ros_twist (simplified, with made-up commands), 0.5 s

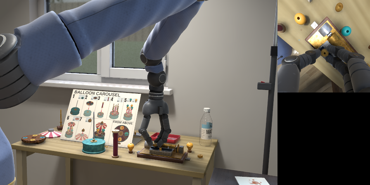R 757 -317 70, 0 1 -100, 75 -66 0, 12, tips 0 -19 177, 15 16 178, -15 15 179. Camera -418 -803 446, 89 43 -14, 43 -90 2

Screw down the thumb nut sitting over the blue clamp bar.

twist: {linear: {x: 0.001, y: 0.002, z: -0.002}, angular: {x: 0.01, y: 0.00, z: -0.87}}
gripper: {position: 0.000}
thumb: {thumb_x: 0.000, thumb_y: 0.021, thumb_z: -0.006}
index: {index_x: 0.000, index_y: -0.007, index_z: -0.003}
middle: {middle_x: 0.000, middle_y: -0.007, middle_z: -0.005}
